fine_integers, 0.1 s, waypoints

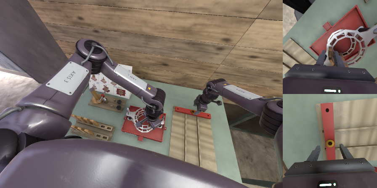R 577 -295 84, 0 0 -100, -100 -1 0, 66. L 353 18 150, 1 0 -100, 70 71 1, 30. Base. Camera 128 17 790, 56 15 -82, 26 -97 0
57652,-29452,8448,22330,-22096,-84,6569,35307,1760,15021,11915,29012,79,2973,0,0,0

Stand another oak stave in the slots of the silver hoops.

57645,-29435,8504,22445,-21934,-13,6569,35125,2987,18119,11884,29010,61,2973,6,-7,-1
